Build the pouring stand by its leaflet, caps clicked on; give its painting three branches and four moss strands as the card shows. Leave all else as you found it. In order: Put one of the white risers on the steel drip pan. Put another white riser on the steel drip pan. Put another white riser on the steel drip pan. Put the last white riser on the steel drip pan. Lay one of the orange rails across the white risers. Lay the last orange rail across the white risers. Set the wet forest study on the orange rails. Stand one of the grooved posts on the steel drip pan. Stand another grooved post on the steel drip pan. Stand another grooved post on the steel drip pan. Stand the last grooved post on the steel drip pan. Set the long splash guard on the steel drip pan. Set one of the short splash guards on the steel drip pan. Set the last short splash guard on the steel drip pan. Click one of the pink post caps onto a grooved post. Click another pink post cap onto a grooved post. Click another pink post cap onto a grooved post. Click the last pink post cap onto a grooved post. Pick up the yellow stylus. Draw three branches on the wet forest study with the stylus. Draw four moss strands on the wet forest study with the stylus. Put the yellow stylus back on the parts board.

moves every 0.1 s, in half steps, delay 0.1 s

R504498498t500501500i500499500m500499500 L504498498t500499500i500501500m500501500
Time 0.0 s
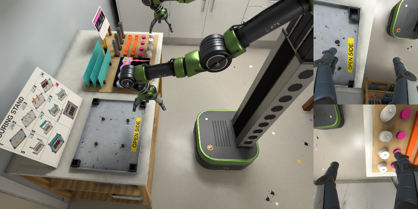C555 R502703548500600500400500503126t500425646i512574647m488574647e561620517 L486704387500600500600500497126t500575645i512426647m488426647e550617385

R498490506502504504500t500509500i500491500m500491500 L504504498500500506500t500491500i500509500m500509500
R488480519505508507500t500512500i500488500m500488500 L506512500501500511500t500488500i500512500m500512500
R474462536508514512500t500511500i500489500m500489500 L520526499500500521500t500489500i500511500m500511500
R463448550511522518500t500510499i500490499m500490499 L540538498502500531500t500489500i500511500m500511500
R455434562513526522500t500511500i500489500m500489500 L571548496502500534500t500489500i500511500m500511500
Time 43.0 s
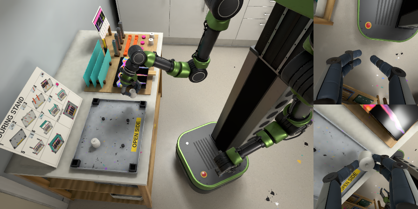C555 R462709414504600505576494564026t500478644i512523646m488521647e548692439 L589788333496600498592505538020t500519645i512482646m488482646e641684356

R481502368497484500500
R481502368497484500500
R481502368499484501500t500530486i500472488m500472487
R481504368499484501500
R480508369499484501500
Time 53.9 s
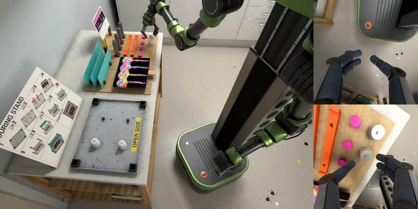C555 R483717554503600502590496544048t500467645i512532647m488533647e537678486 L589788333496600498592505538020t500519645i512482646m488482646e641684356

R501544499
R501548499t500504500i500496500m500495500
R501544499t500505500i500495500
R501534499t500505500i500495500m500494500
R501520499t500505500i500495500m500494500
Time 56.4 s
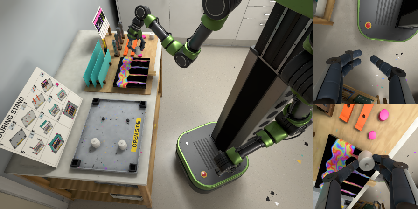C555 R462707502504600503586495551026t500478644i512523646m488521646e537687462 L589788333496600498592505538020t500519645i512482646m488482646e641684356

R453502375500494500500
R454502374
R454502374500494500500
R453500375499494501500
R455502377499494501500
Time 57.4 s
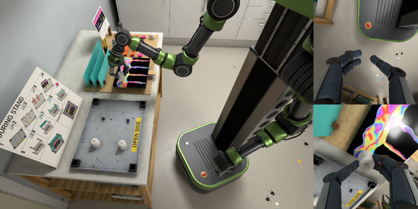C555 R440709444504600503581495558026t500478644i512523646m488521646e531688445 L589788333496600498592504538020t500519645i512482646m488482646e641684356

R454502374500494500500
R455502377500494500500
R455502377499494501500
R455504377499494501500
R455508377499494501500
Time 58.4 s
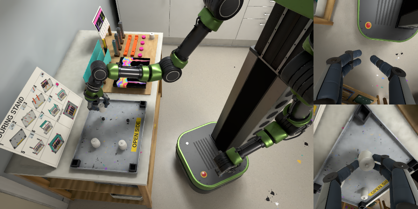C555 R421714394504600504576494564026t500478644i512523646m488521646e513678428 L589788333496600498592504538020t500519645i512482646m488482646e641684356

R493534475
R500530494
R503524500
R501516501
R501508501
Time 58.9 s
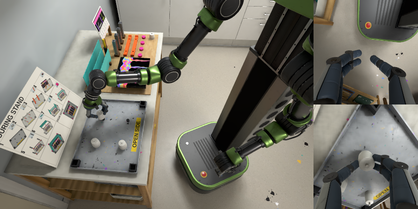C555 R419721389504600504576495565026t500478644i512523646m488521646e512677425 L589788333496600498592505538020t500519645i512482646m488482646e641684356

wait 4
Rt500530486i500472488
R501498501
R503498503
hold
hold
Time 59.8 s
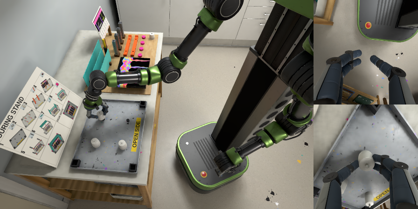C555 R419722389504600503576495565026t500478644i512523646m488520646e512677425 L589788333496600498592505538020t500519645i512482646m488482646e641684356

hold
R506500500503500500500
R510502501504500498500
R511506499
R506510500503500500500
R503512500
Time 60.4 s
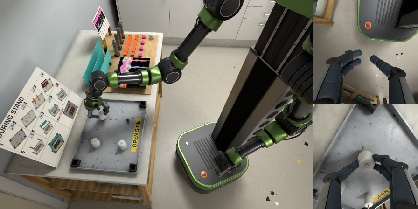C555 R421723389505600505576493565026t500478644i512523646m488520646e513677425 L589788333496600498592505538020t500519645i512482646m488482646e641684356

R501512501
R503512500
R503514500
R503516500
R501520501
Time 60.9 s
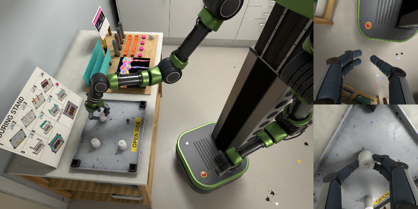C555 R420727389504600506576493565026t500478644i512523646m488520646e513678425 L589788333496600498592505538020t500519645i512482646m488482646e641684356

R501514501
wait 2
Rt500523491i500478492m500479492
Rt500508498i500492498m500493498
Rt500499500i500501500m500501500
Rt500498500i500502500m500502500
Rt500497500i500503500m500503500
Rt500497500i500504500m500504500
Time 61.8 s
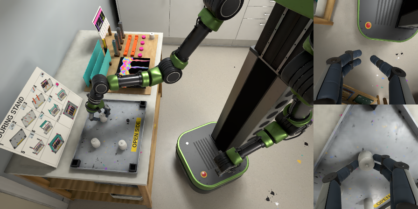C555 R420728389504600506576493565031t500476644i512525647m488522647e513678425 L589788333496600498592505538020t500519645i512482646m488482646e641684356

Rt500491501i500508500m500511500
Rt500491501i500506500m500509500
Rt500494501
Rm500502500
hold
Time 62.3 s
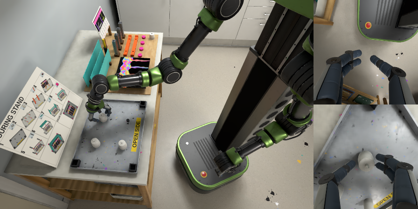C555 R420729389504600506576493565049t500466646i512532647m488532647e513678425 L589788333496600498592505538020t500519645i512482646m488482646e641684356

hold
R503494500
R503476500
R504454504
R508436524
R517430550500502500500
R530442583500504500500
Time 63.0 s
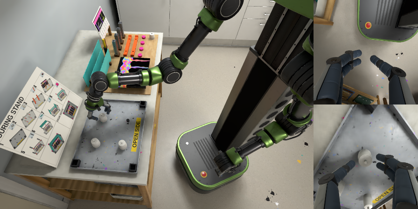C555 R421722390504600506576493565049t500466646i512532647m488533647e513678426 L589788333496600498592504538020t500519645i512482646m488482646e641684356

R540458608500504500500
R544472622500506500500
R546480626
R546486626499506499500
R546490626
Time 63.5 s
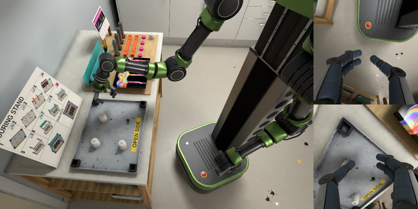C555 R429713415503600505578494562049t500466646i512532647m488533647e523685437 L589788333496600498592505538020t500519645i512482646m488482646e641684356

R547492628500506500500
R547494628501506499500
R547494628501506499500
R547494628501506499500
R547494628
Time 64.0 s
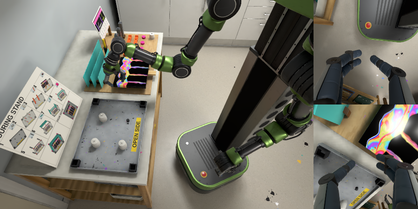C555 R438711441504600504580494559049t500466646i512532647m488533647e530687444 L589788333496600498592505538020t500519645i512482646m488482646e641684356

R547492628500504500500
R547492628500506500500
R547494628500506500500
R546494626500506500500
R546494626
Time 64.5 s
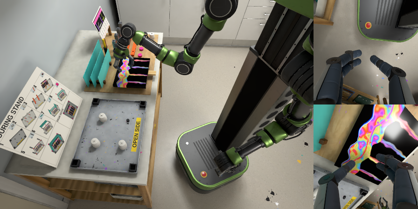C555 R448710469504600503583495556049t500466646i512532647m488533647e535689451 L589788333496600498592505538020t500519645i512482646m488482646e641684356

R546492626501506499500
R547492628
R548492626500506500500
R548494626500506500500
R546492626501506501500
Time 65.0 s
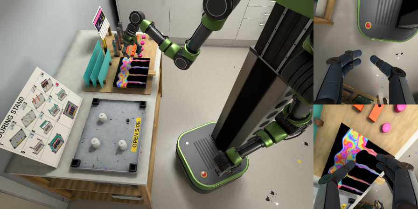C555 R458709497504600503585495553049t500466646i512532647m488533647e535687460 L589788333496600498592505538020t500519645i512482646m488482646e641684356

R546494626503506500500
R546492626
R548492626500504500500
R548492626500506500500
R547494625500506500500
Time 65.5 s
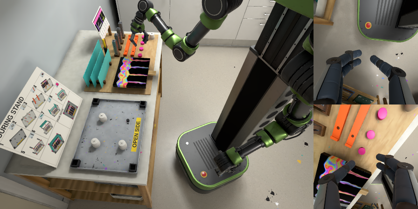C555 R468708525504600503587495550049t500466646i512532647m488533647e534683473 L589788333496600498592505538020t500519645i512482646m488482646e641684356

R547496625500506500500
R547498625
R547502625501506501500
R545508623503506500500
R542518612
